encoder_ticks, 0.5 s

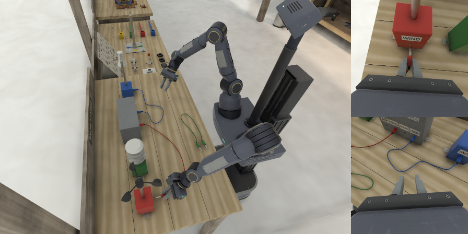R joints -5 20 -50 107 53 50 67, 461 -373 127, 51 35 -79, 57 -82 0, 29. L joints 11 37 -1 100 109 -8 49, 604 300 49, 60 0 -80, 0 -100 0, 14. Torso joints 487. Base. Camera 668 621 1010, -19 -62 -76, -97 26 3
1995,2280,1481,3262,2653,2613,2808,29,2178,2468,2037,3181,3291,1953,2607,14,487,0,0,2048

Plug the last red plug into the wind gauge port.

1995,2280,1481,3262,2653,2612,2808,29,2229,2505,2119,3112,3337,1899,2531,0,487,0,0,2048
